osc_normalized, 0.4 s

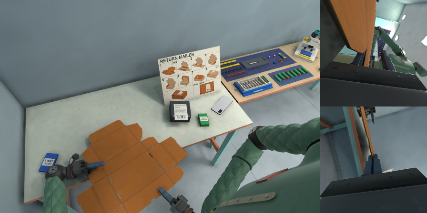R 365 95 90, 97 25 0, 0 0 100, 3. L 609 262 82, -37 -93 0, 0 0 100, 44. Base. Camera 174 268 1007, 50 -37 -78, -55 -83 4

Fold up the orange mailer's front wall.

[0.000, 0.000, 0.000, 0.000, 0.000, 0.000, 1.00, 0.003, -0.003, -0.003, 0.000, 0.000, 0.000, 1.00, 0.000, 0.000, 0.000]
